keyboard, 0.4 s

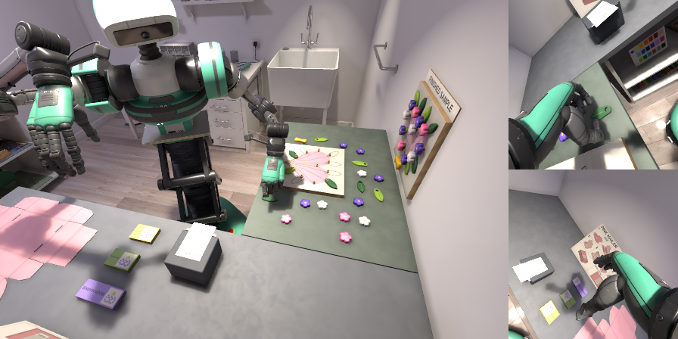R -380 276 408, 0 100 0, 19 0 -98, 96, tips 15 -12 123, 21 106 124, 4 106 125, -13 107 122, -28 104 102. L 13 623 608, 1 100 8, 24 -8 97, 18, tips 16 -23 106, 17 -70 108, 6 -44 74, -10 -40 66, -21 -39 59. Base. Camera 667, -4 65 76, 100 7 0

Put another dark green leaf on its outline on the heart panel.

L> a1 f21 s1 e6
